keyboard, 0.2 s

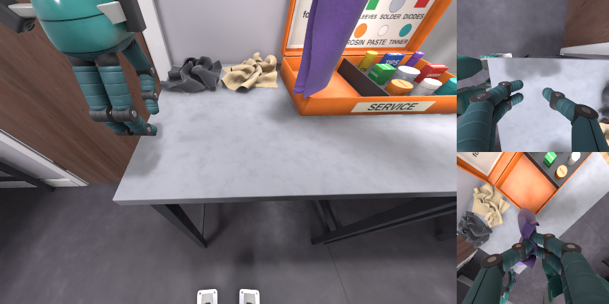R 161 -63 263, 0 100 1, 72 0 -69, 0, tips 0 -7 144, 12 5 145, -12 6 145. L -121 145 181, 0 100 0, 1 0 100, 30, tips 0 24 145, 12 -23 147, -12 -23 147. Base. Head 0 52. Camera 213, 0 79 61, 100 0 0

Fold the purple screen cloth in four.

R> a14 s16 q8
